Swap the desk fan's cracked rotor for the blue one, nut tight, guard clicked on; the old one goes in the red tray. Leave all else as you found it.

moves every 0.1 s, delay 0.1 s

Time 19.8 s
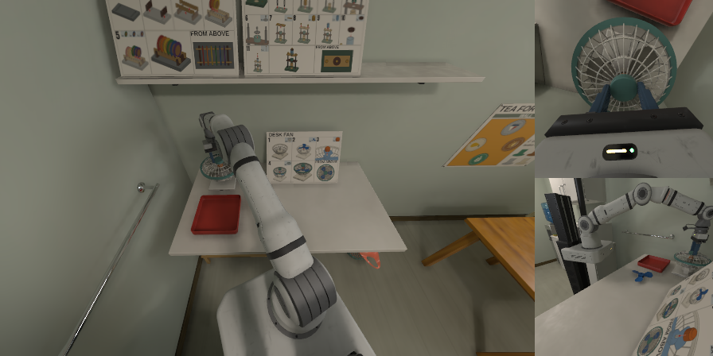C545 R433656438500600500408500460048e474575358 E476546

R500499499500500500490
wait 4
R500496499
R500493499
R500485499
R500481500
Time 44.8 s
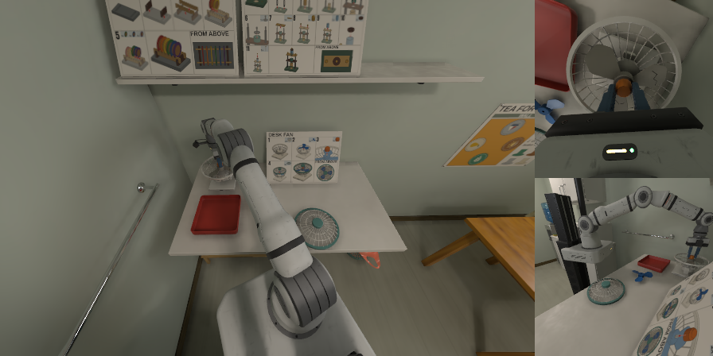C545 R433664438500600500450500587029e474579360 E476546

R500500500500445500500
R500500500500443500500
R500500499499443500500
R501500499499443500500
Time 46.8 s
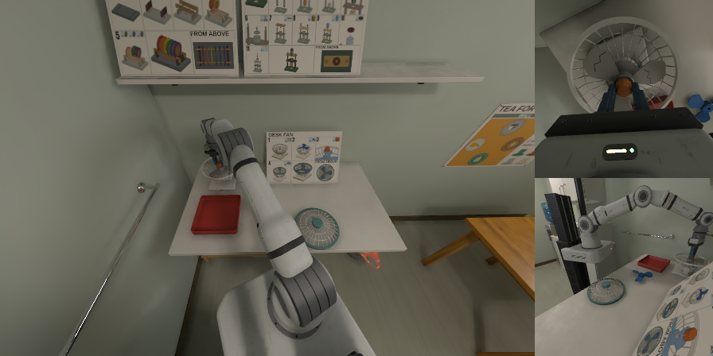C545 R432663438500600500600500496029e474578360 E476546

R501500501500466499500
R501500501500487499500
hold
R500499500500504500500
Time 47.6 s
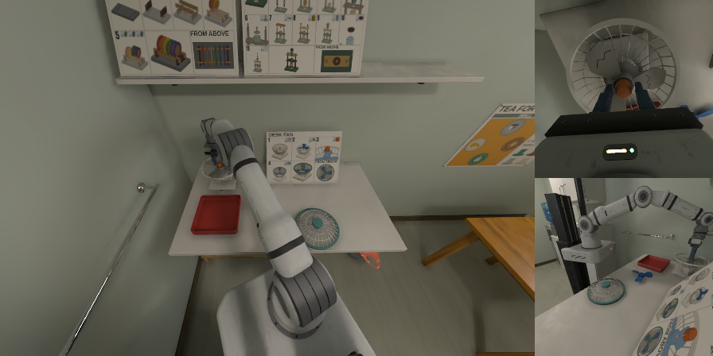C545 R433664439500600500597500474040e474578360 E476546

R500499500500557500500
R500500500500557500500
R500500499500557500500
R501500500501557500500
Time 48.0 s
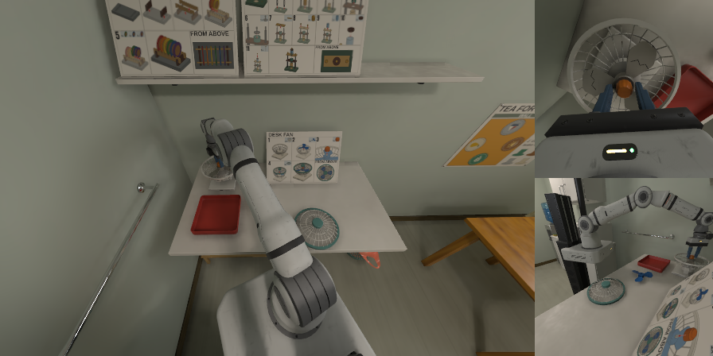C545 R433663439500600500545500411040e474579360 E476546

R501500500501557500500
R500499499500557500500
R500499499500557501500
R500500500500557500500
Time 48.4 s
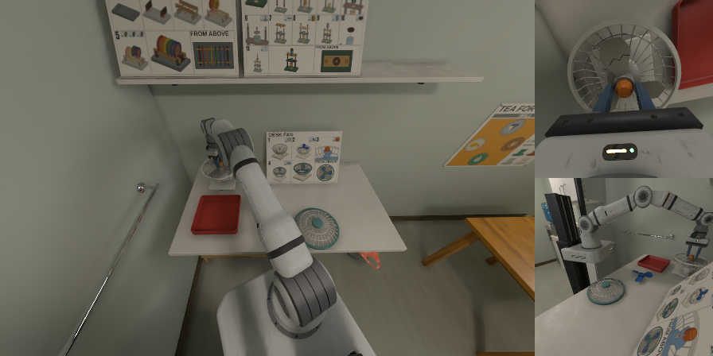C545 R433664438500600500464500407040e474578360 E476546

R500499500500557500500
R500500500500557500500
R500500500500557500500
R500500500500557500500
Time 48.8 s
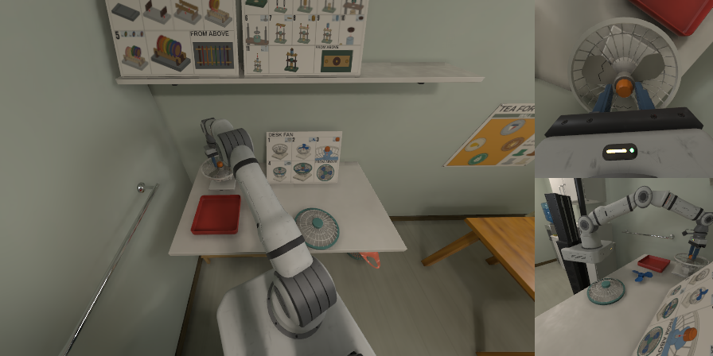C545 R433663439500600500407500464040e474579360 E476546

R500500500501557500500
R500500499501557500500
R500499499500557501500
R500499500500557501500
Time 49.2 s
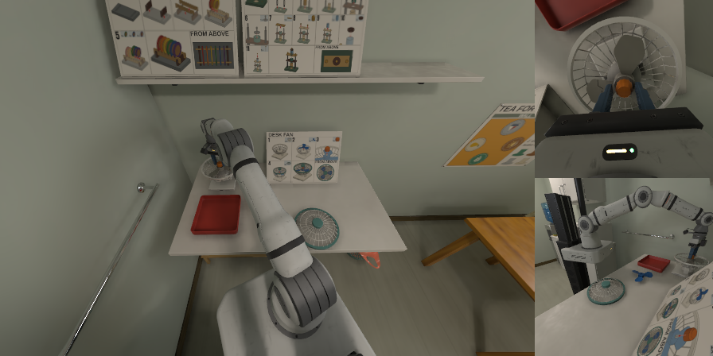C545 R433664438500600500406500535040e473578360 E476546

R501499500500557500500
R500500500500553500500
R500500500500534500500
hold
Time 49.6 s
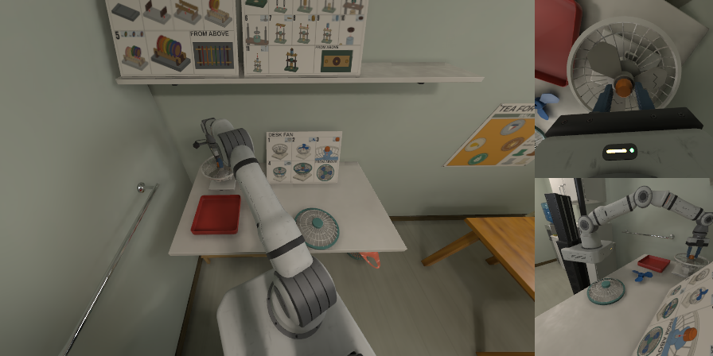C545 R433664438500600500461500592040e474579360 E476546

hold
R500499500501500500460
hold
R500499499500500500500
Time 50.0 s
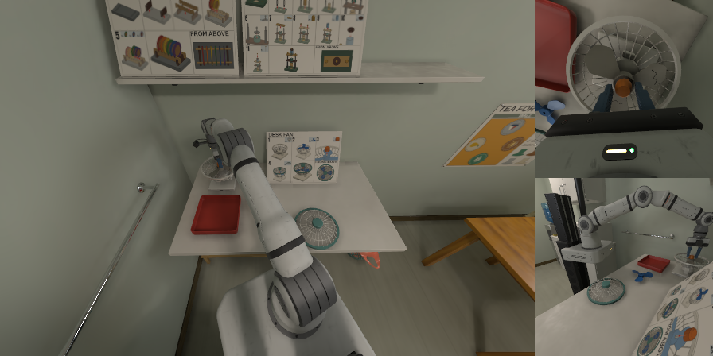C545 R433663439500600500462500593032e474578360 E476546

R500500499
hold
hold
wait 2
R500500500500477500500
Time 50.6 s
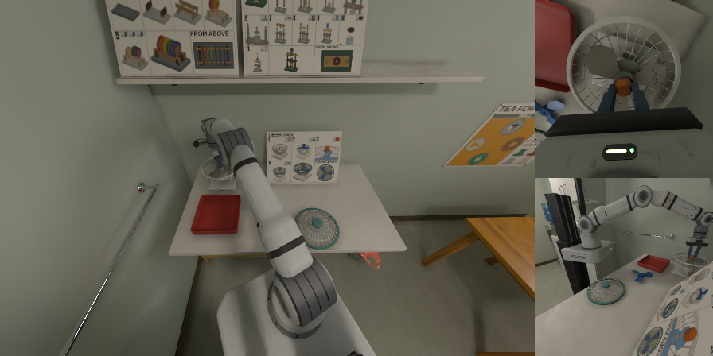C545 R433663438500600500462500593028e474578360 E476546

R500500500500453500500
R500500500499443500500
R500500499499443500500
R500500499500443499500
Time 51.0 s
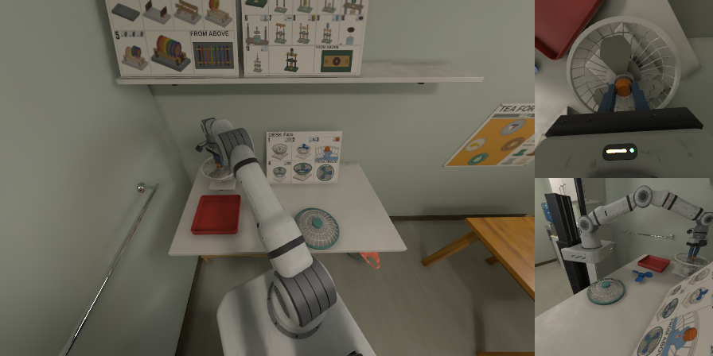C545 R432663439499600500409499543028e474578360 E476546

R501500499500443499500
R501500499499443499500
R501500499499443499500
R501500499500443499500
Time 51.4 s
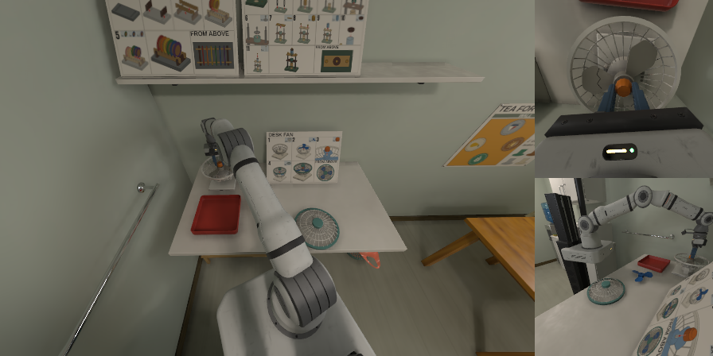C545 R432663439499600500408499462028e474578360 E476546

R502500499500443499500
R502500499500443499500
R502500499500443499500
R502500500500443499500
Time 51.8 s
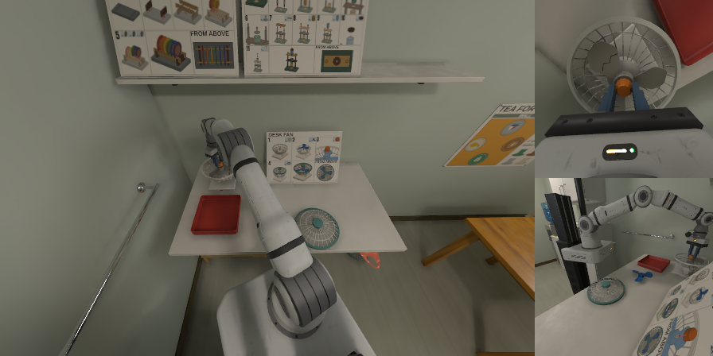C545 R432663438499600500466500406028e474578360 E476546

R502500500500443499500
R502500500501443499500
R502499500501443499500
R502499501501443499500
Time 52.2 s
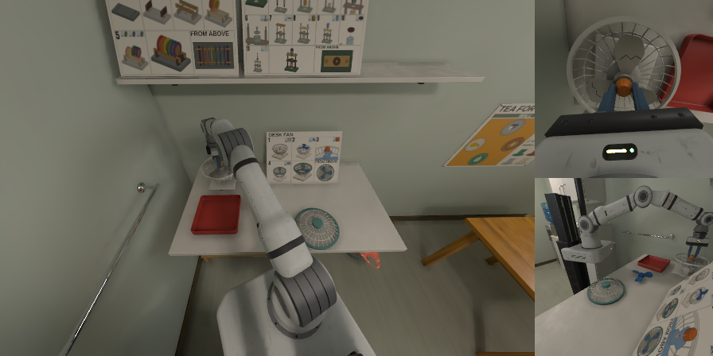C545 R432663438499600499547500412028e474578360 E476546

R502499501501443499500
R502498501501443499500
R502498501501443500500
R502498502500443500500
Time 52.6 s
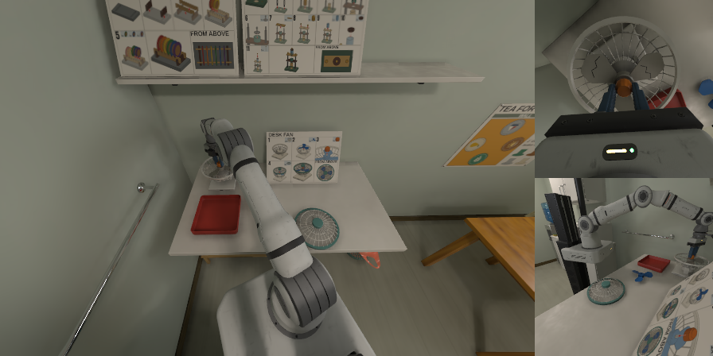C545 R432663438500600500597500476028e474578359 E476546

R501498502500447500500
R501499501501466500500
R501499501501487500500
hold
